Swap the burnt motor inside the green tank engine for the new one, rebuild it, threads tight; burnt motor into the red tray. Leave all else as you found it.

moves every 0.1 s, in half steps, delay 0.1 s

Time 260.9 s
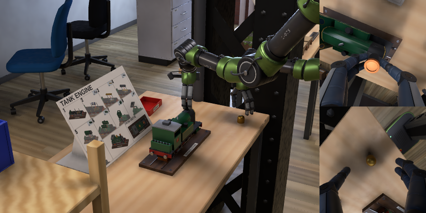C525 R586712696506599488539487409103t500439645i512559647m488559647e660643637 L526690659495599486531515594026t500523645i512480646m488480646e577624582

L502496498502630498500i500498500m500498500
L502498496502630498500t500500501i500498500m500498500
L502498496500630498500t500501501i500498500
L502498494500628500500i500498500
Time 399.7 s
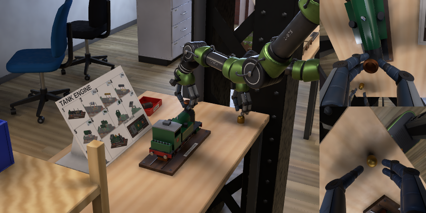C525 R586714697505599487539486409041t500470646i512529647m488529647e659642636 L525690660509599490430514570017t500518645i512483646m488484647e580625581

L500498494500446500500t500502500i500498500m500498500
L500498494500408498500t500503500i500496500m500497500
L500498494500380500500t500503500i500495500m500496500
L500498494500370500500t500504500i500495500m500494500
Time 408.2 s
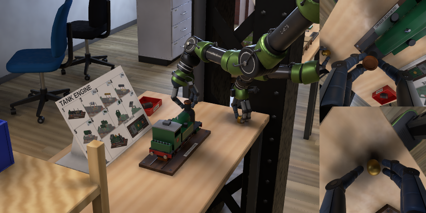C525 R586723697506599487539486409041t500470646i512529647m488529647e657642637 L524690661513599504404513474013t500516645i512479648m488492644e579620589

Rt500512500m500487500 Lt500501500i500499500
R502500496t500505499i500496499m500496499 L507496486t500502500i500498500m500497500
Rt500508496i500493497m500494497 L507492486t500503500i500497500m500496500
R502502496t500514493i500489495m500489495 L507476486t500504500i500496500m500494500
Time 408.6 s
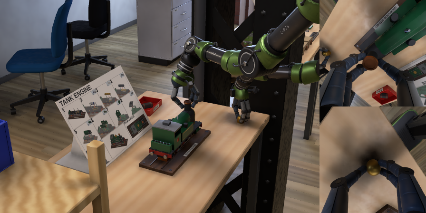C525 R586723697506599487539486409025t500479646i512521647m488521647e657642637 L524690661513599504404513474016t500518645i512477648m488492644e579620588

R502498494t500515494i500488496m500488496 L507456482t500510500i500493499m500481501
R502482494i500488496m500488496 L506434462i500497499m500481501
R498460494500498500500 L503424440m500484500
R487430489500496500500 L503436412t500502501m500494501
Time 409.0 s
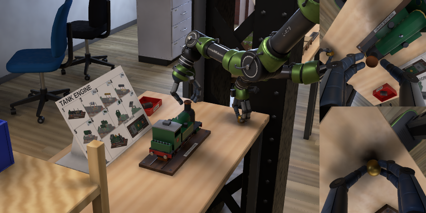C525 R587722696506599487539486409022t500480644i512520646m488520646e657642637 L525682657513599504404513475037t500527645i512472647m488473646e580622586

R475406481500492500500i500488496 L504456388i500501500m500501501
R460396466500484500500 L505474372
R446398453500478500500 L507482366m500504500
R433406442500474500500 L505486364
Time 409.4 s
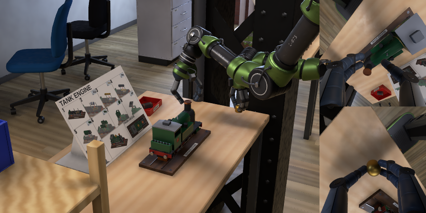C525 R582707693506599488545486412022t500480644i512520646m488520646e658642636 L525675638513599504404513475039t500528646i512473647m488471647e584631573

R423416436500470500500 L505488362
R418426432498468500500 L505490362
R414436427498466498500 L505492364
R412442425498466500500 L505494366
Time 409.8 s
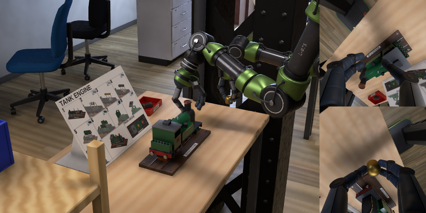C525 R568693682508599489560486421022t500480644i512520646m488520646e654642637 L526672614513599504404514475038t500528646i512473647m488473647e591638557

R410446425500466500500 L505492368
R408448425500464500500 L507492376
R406450423498464500500 L506492388
R408452423498464500500 L505496414
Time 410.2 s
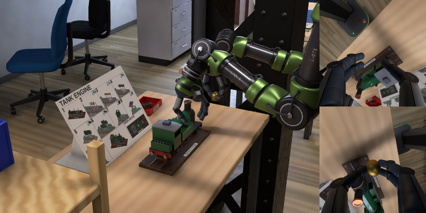C525 R552683669511599492575486435022t500480644i512520646m488520646e643640639 L527671592513599504404514475038t500528646i512473647m488473647e600642545

R408454423498464502500 L503496440
R406458423500464502500 L504498468
R406464423500464502500 L503498486498502500500
R404474421500464500500
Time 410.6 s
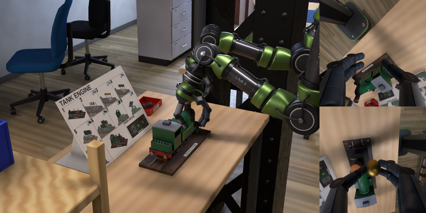C525 R535676655513599494587486454022t500480644i512520646m488520646e629636638 L527671582513599504404514475038t500528646i512473647m488473647e605642540

R406488423498464500500 L502500500500500500500
R416516429498466502500
R431540442498472502500 L504498500500500500500
R458552462500482502500
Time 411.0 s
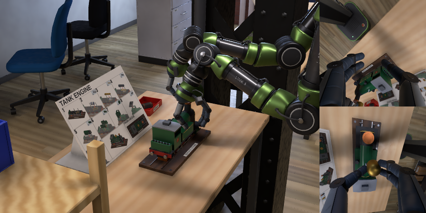C525 R519676642514599496595485473022t500480644i512520646m488520646e615629636 L527671582513599504404514475038t500528646i512473647m488473647e605642540

R479550481 L504498500500500500500
R496538494
R502524500
R504512502
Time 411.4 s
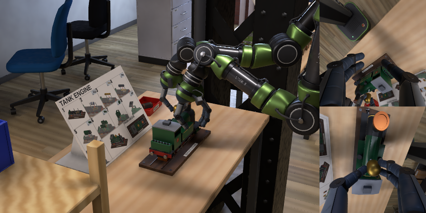C525 R514684639514599497597485479022t500480644i512520646m488520646e610626634 L527671582514599504404514475038t500528646i512473647m488473647e605642539

R504506502
hold
hold
hold
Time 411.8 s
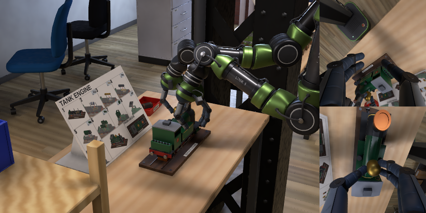C525 R514685639514599497597486479022t500480644i512520646m488520646e610626634 L527671582514599504404514475038t500528646i512473647m488473647e605642539

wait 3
R504498502 L504498502
hold
L504498502
R504498500
hold
hold
R502504502
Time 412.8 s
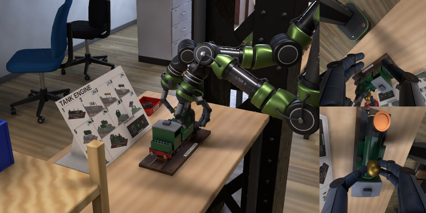C525 R515685639514599497597486479022t500480644i512520646m488520646e611627634 L527671582514599504404514475038t500528646i512473647m488473647e605642540

R502510502
R502516502498498502500
R502518500
R502518500
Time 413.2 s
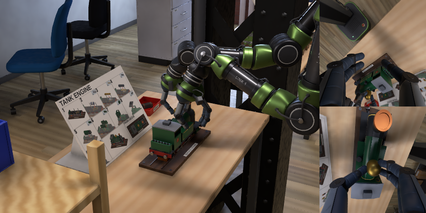C525 R515687639514599497597486479022t500480644i512520646m488520646e611627634 L527671582514599504404514475038t500528646i512473647m488473647e605642540

R502516500500500500500
R502510500500506500500
R504504498500516500500
R506502498500556500500
